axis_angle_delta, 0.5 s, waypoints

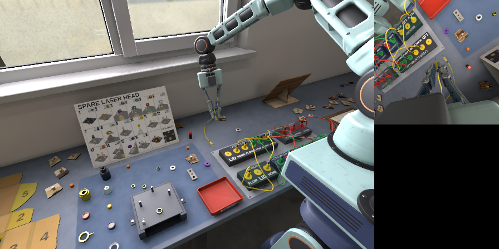R 489 120 164, -32 -3 -95, 35 92 -15, 10. Base. Camera -100 497 587, 76 -31 -57, -40 -91 -4

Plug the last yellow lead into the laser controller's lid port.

position: -6.7 1.2 4.8; rotation: -0.44 0.09 -0.90 62.1; gripper: 0.0
base: 0.0 0.0 0.0
